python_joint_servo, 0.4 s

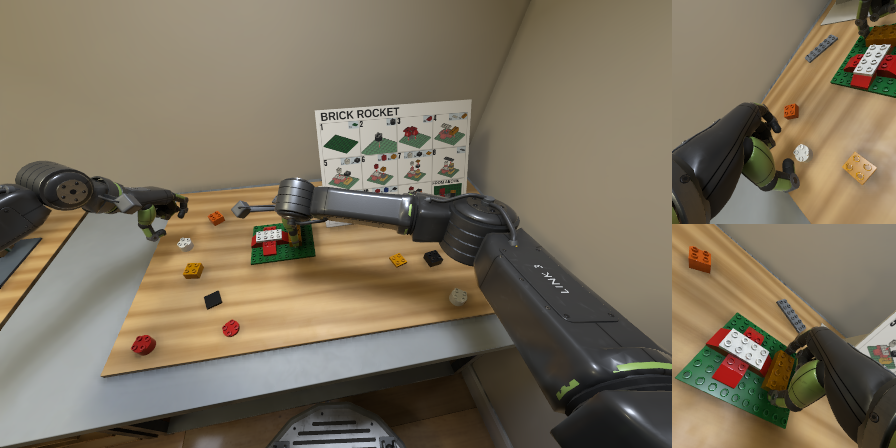R joints 78 4 -88 81 -137 76 -106, 540 93 42, 0 2 -100, 99 14 0, 38, tips 14 11 124, 14 83 125, 7 45 63, -10 43 56, -22 42 51. L joints 73 73 -73 97 82 -54 4, 521 371 91, 0 0 -100, -94 34 0, 27, tips 16 -18 106, 16 -77 108, 6 -44 74, -10 -40 66, -22 -39 59. Torso joints 303. Base. Head -2 46. Camera 102 0 523, 69 -2 -72, -3 -100 0
right.servo_j([1.359, 0.078, -1.531, 1.417, -2.390, 1.319, -1.858])
right.gripper.move(0.038)
right.move_thumb(0.014, 0.011, 0.124)
right.move_index(0.014, 0.083, 0.125)
right.move_middle(0.007, 0.045, 0.063)
right.move_ring(-0.010, 0.043, 0.056)
right.move_little(-0.022, 0.042, 0.051)
left.servo_j([1.270, 1.269, -1.272, 1.692, 1.433, -0.944, 0.078])
left.gripper.move(0.027)
left.move_thumb(0.016, -0.018, 0.106)
left.move_index(0.016, -0.077, 0.108)
left.move_middle(0.006, -0.044, 0.074)
left.move_ring(-0.010, -0.040, 0.066)
left.move_little(-0.022, -0.039, 0.059)
torso.move(0.303)
base.move(0.000, 0.000, 0.000)
head.move(-0.034, 0.801)

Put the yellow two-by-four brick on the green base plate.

right.servo_j([1.354, 0.074, -1.535, 1.419, -2.394, 1.320, -1.851])
right.gripper.move(0.022)
right.move_thumb(0.017, 0.050, 0.114)
right.move_index(0.019, 0.045, 0.115)
right.move_little(-0.021, 0.041, 0.052)
left.servo_j([1.270, 1.268, -1.272, 1.691, 1.434, -0.944, 0.077])
left.gripper.move(0.028)
left.move_middle(0.006, -0.043, 0.074)
